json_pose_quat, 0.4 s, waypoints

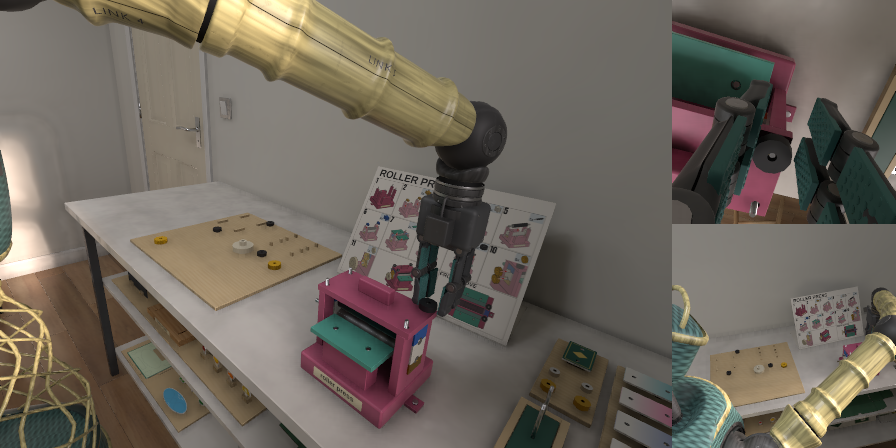R 934 -465 170, -1 0 -100, 50 -86 0, 29. Base. Camera 635 -856 442, 30 89 -35, 95 -29 7
{"arm": {"position": [0.934, -0.465, 0.170], "rotation": [0.002, -0.965, -0.262, 0.003], "gripper": 0.029}, "base": [0.000, 0.000, 0.000]}

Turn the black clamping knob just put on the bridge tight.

{"arm": {"position": [0.907, -0.473, 0.170], "rotation": [-0.001, -0.965, -0.261, 0.000]}}
